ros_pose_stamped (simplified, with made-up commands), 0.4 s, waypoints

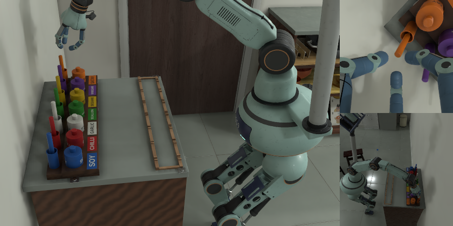R 673 -276 183, 39 -10 -92, -20 96 -19, 27, tips 0 -21 146, 19 11 147, -19 11 147. Base. Camera 555 1049 776, -18 -80 -57, -98 19 4
pose: {position: {x: 0.6731, y: -0.2760, z: 0.1832}, orientation: {x: -0.116, y: 0.972, z: -0.074, w: 0.190}}
gripper: {position: 0.0271}
thumb: {thumb_x: 0.0000, thumb_y: -0.0212, thumb_z: 0.1461}
index: {index_x: 0.0188, index_y: 0.0110, index_z: 0.1465}
middle: {middle_x: -0.0188, middle_y: 0.0109, middle_z: 0.1468}
base: {forward: 0.0000, left: 0.0000, turn_left: 0.000}

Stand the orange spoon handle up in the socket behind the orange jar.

pose: {position: {x: 0.6073, y: -0.2944, z: 0.1979}, orientation: {x: -0.235, y: 0.950, z: -0.056, w: 0.197}}
gripper: {position: 0.0274}
thumb: {thumb_x: 0.0000, thumb_y: -0.0214, thumb_z: 0.1462}
index: {index_x: 0.0190, index_y: 0.0112, index_z: 0.1466}
middle: {middle_x: -0.0188, middle_y: 0.0107, middle_z: 0.1468}
